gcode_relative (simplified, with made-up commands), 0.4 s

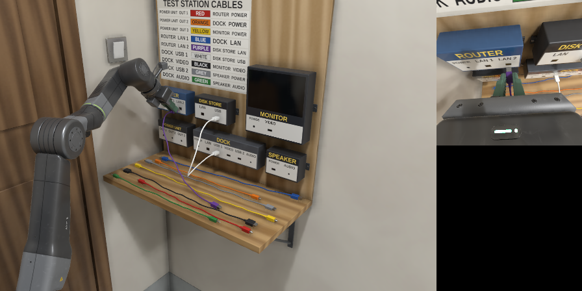R 728 189 1040, 71 1 -70, 1 -100 0, 14. Base. Camera -201 -777 1426, 72 58 -37, 63 -78 0

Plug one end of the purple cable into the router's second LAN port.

G91 G1 X10.0 Y0.1 Z0.5 A0.0 B0.3 C0.0 S0.0
